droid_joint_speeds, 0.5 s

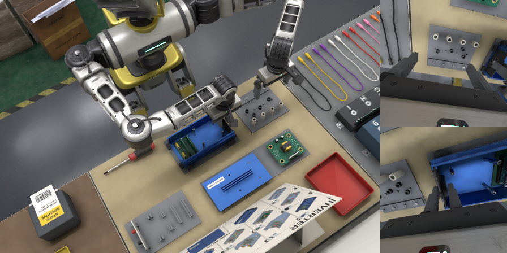R joints 85 -5 -91 89 -95 89 -88, 342 114 59, 0 0 -100, 4 -100 0, 21. L joints 99 76 -94 124 -85 93 -132, 345 305 121, 0 0 -100, 0 -100 0, 110. Torso joints 346. Base. Camera 835 -209 1155, -43 17 -89, 48 87 -7

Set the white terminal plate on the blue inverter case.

[0.10, 0.46, 0.11, 0.27, 0.11, 0.09, -0.19, 0.81, 0.00, 0.00, 0.00, 0.00, 0.00, 0.00, 0.00, 0.00, 0.000, 0.000, 0.000, 0.000]
